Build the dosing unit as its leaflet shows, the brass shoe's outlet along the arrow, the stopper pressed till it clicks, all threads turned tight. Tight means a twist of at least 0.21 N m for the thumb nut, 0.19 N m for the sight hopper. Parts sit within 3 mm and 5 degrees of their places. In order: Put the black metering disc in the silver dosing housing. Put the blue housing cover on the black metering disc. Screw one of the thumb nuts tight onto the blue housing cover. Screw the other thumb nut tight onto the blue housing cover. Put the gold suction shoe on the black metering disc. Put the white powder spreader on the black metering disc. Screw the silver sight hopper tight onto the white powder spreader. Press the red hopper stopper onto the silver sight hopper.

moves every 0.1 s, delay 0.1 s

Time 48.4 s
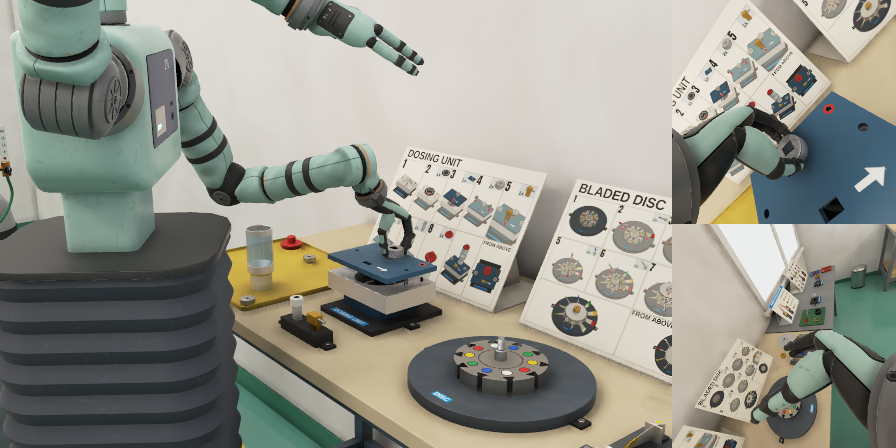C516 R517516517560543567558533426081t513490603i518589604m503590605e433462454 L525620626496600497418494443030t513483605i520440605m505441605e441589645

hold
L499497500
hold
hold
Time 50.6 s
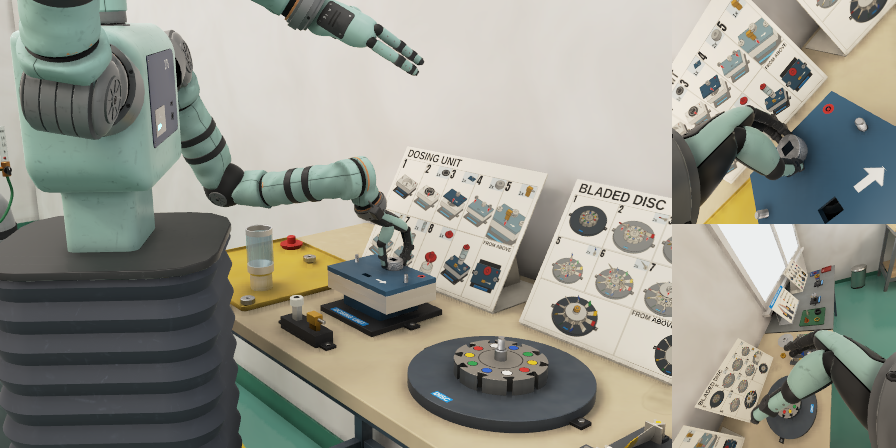C516 R517516517560543567558533426081t513490603i518589604m503590605e433462454 L525626626496600497418495443031t513483605i520440605m505440605e440589645

Lt500502500i500499500m500499500
Lt500502500i500499500m500498500
Lt500503500i500498500m500498500
Lt500506500i500493500m500493500
L499498500t500504500i500493500
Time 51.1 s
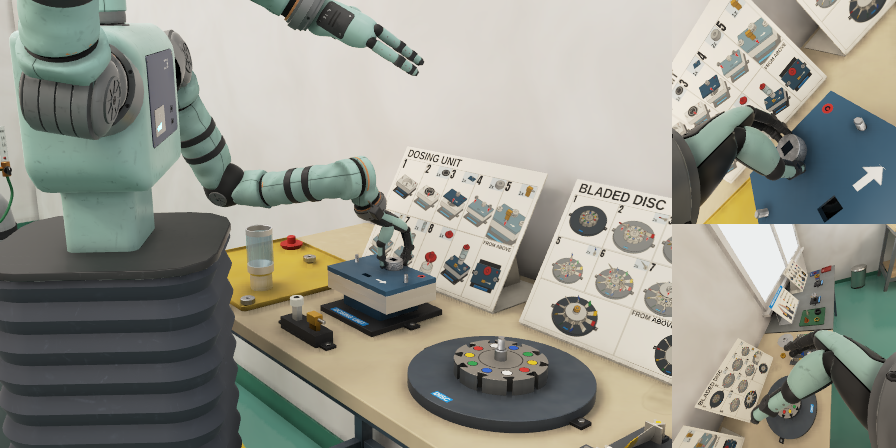C516 R517516517560543567558533426081t513490603i518589604m503590605e433462454 L525626626496600497418494444037t513486605i520437606m505437605e440589645

Lt500502500i500496500m501497500
Lt500499500i500501500
hold
Lm500501500
hold
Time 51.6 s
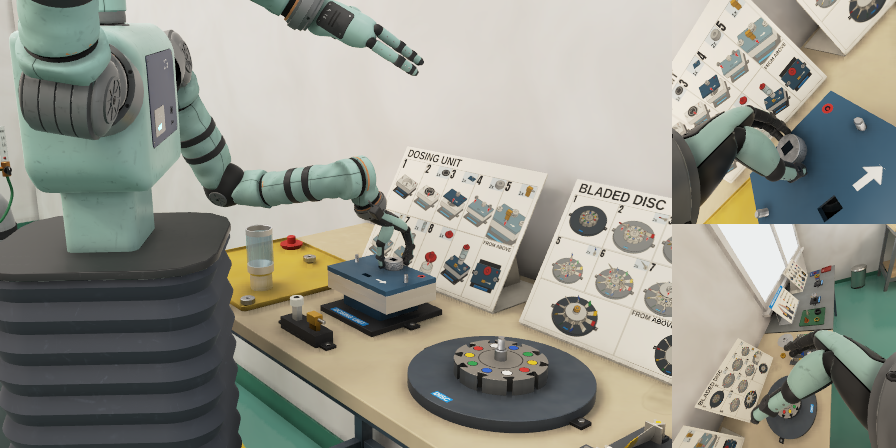C516 R517516517560543567558533426081t513490603i518589604m503590605e433462454 L525626626495600497418494444043t513489605i520433606m506433605e440589645

L499498500
L499493500
L500486500
L496481507500499500500e499497506
L488478519500497499500
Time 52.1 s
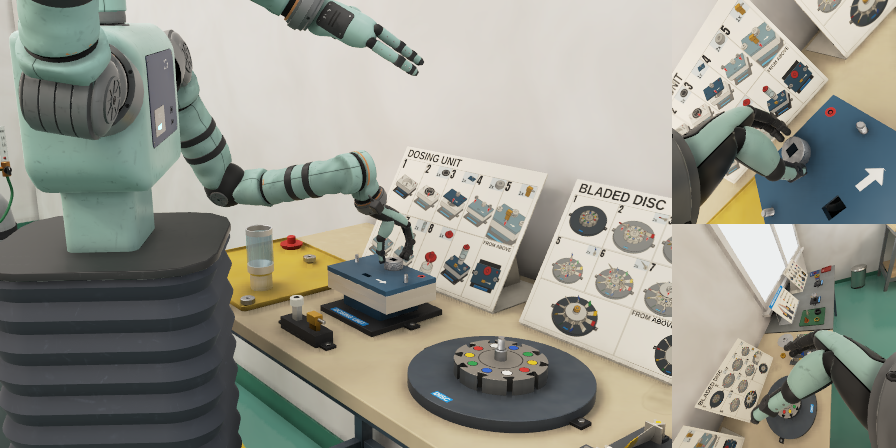C516 R517516517560543567558533426081t513490603i518589604m503590605e433462454 L525622626496600496418494443043t513489605i520433606m505433605e440589645

L480481531500494499500
L474486541501492500500
L470490546501492500500t500499500i500501500m500501500
L470493547501492500500e467491523
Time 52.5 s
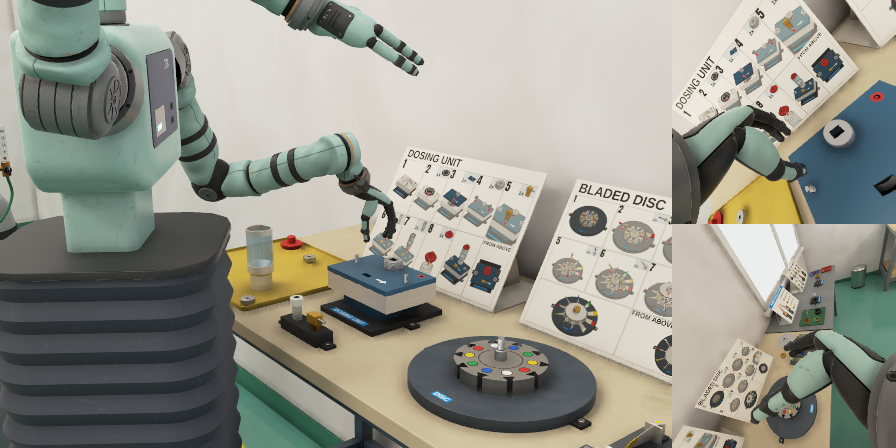C516 R517516517560543567559533426081t513490603i518589604m503590605e433462454 L516615641497600497423495436043t513488605i520433606m505433605e432588651

L470494547501491500500e468488522
L470495546501491500500
L471499546501491500500
L471504546501491500500
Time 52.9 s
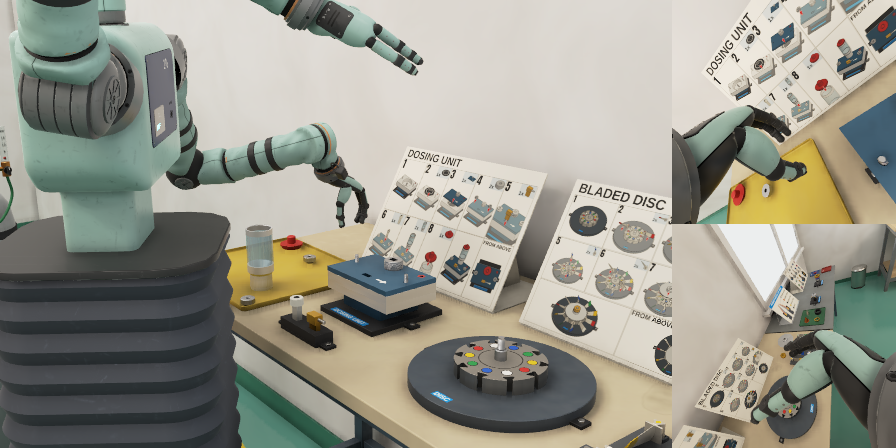C516 R517515517560543567559533426081t513490603i518589604m503590605e433462454 L503614662498600497432496427042t513488605i520434606m505434605e417583660

L470508546502491500500
L471513544502491499500
L472518543502492499500
L473522542501492500500e478490504
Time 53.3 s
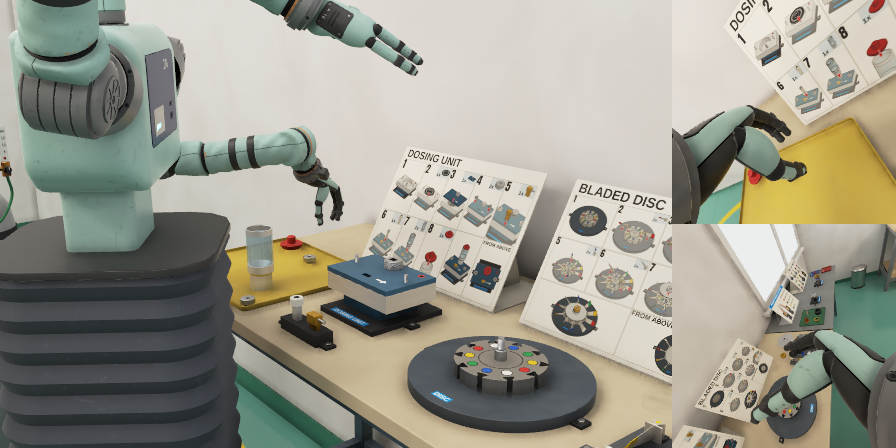C516 R517515517560543567559533426081t513490603i518589604m503590605e434462454 L490619682499600498443498418042t513488605i520434606m505434605e403578664

L476525537501492500500e485493502
L480528530502493500500e490498499
L487526520501495500500
L494522509
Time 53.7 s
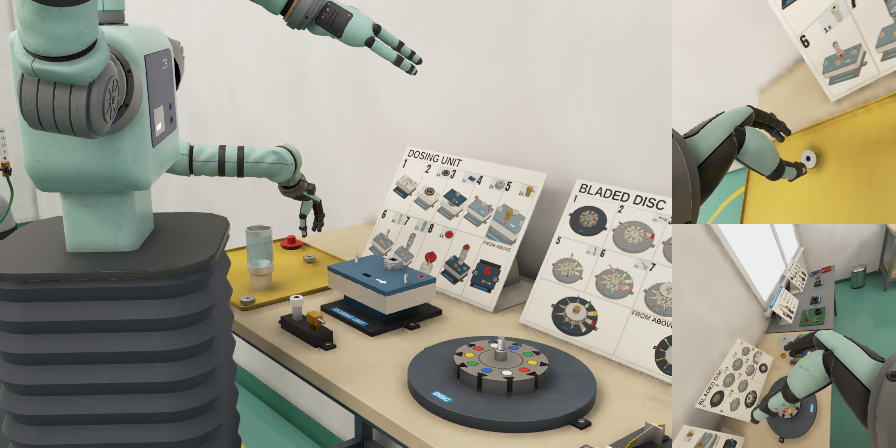C516 R517515518560543567559533426081t513490603i518589604m503590605e433462454 L480631697499600499452499412041t513488605i520434606m505434605e396575665

L498514501
hold
hold
hold
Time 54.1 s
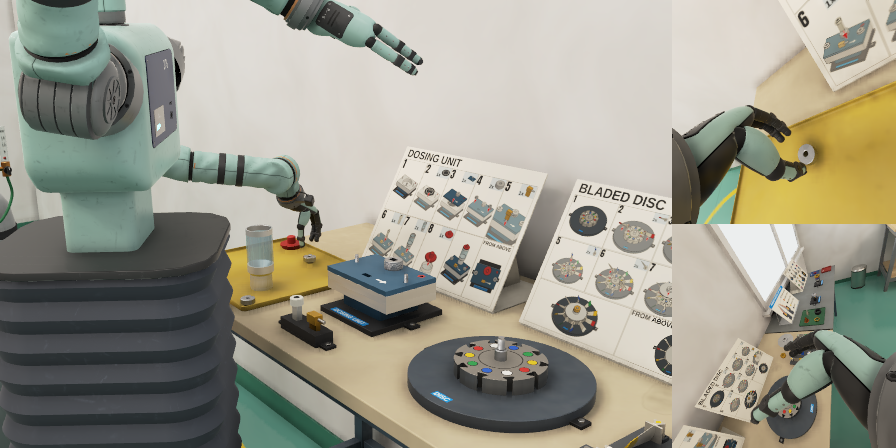C516 R517515517560543567559533426081t513490603i518589604m503590605e433462454 L479636699499600499453499412041t513488605i520434606m505434605e397577664

L500499499
L500502500501500499500
L501508500
L501513499
L501517499
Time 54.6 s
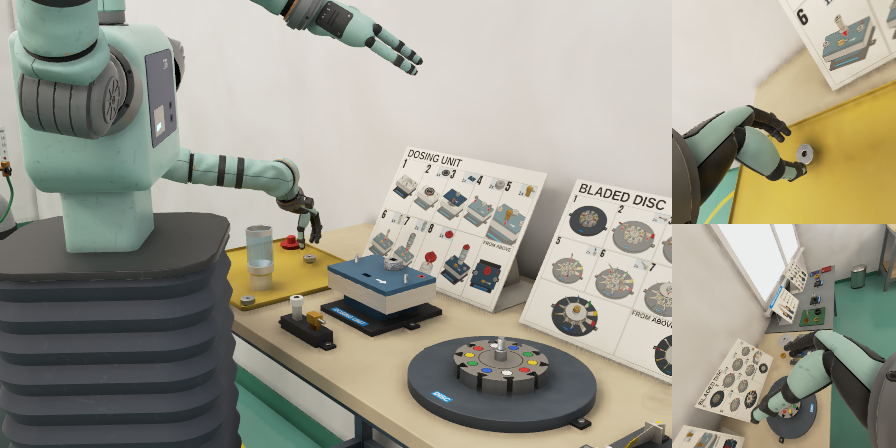C516 R517515517560543567559533426081t513490603i518589604m503590605e433462454 L479638699500600500453500412041t513488605i520434606m505434605e397578663

L501517500501499499500t500495500i500505500m500505500
L500513499
L500508499500500500500i500506500m500505500
Lt500496500i500506500m500505500
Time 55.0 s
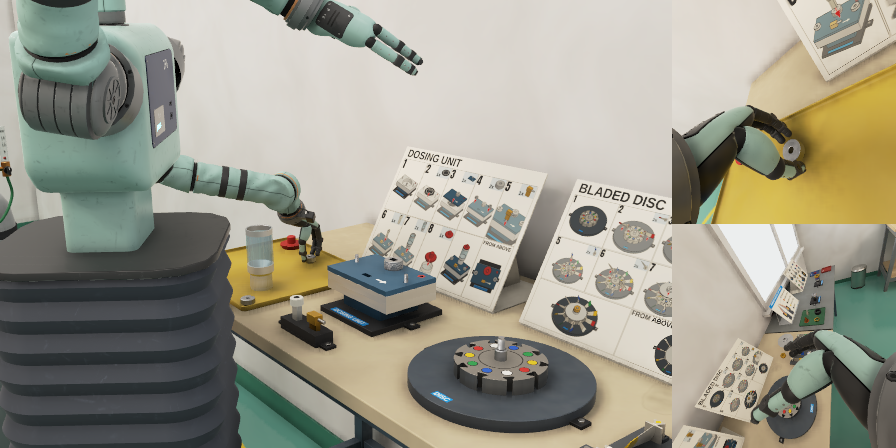C516 R517515517560543567559533426081t513490603i518589604m503590605e433462454 L480646699501600500453501412035t513485605i520437606m505437605e399580661

Lt500496500i500506500m500505500
Lt500495500i500506500m500505500
Lt500495500i500506500m500505500
Lt500497499i499503499m500502499
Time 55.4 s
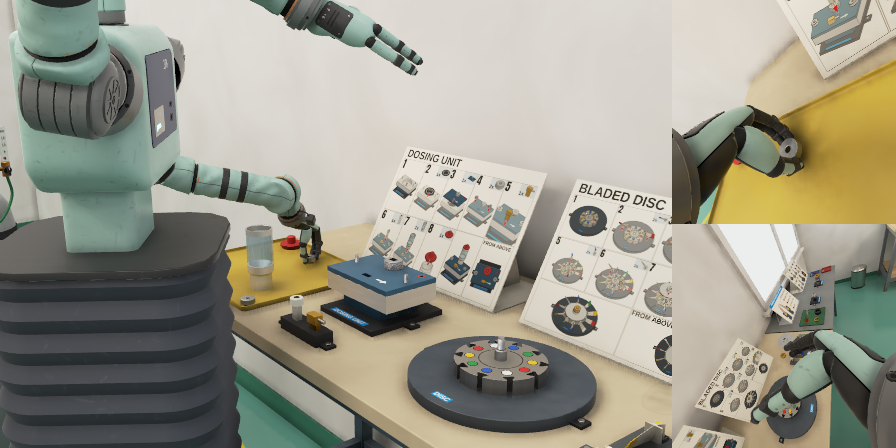C516 R517515517560543567559533426081t513490603i518589604m503590605e433462454 L480647699500600500453500412025t513481605i520444606m505442606e400581661

Lt500489497i499505498m500505498
Lt501482495i498508497m499507497
Lt502480494i499509497m499508497
Lt502480494i499510497m500510496
